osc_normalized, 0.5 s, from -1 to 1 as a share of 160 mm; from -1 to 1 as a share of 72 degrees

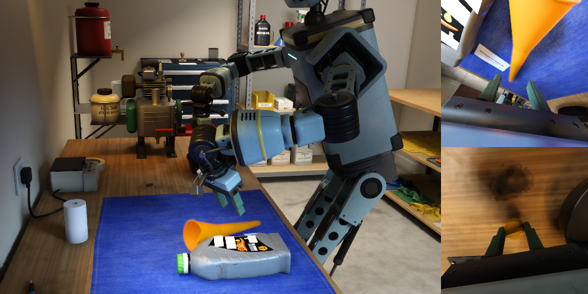R 454 -216 823, -1 -1 -100, -33 94 0, 39. L 359 485 867, -34 -30 -89, 65 -76 0, 55. Base. Camera 413 1581 1353, -2 -96 -29, -100 1 2

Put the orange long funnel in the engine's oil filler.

[0.002, -0.002, -0.145, 0.000, 0.000, 0.000, 0.46, 0.000, 0.000, 0.000, 0.000, 0.000, 0.000, 0.01, 0.000, 0.000, 0.000]
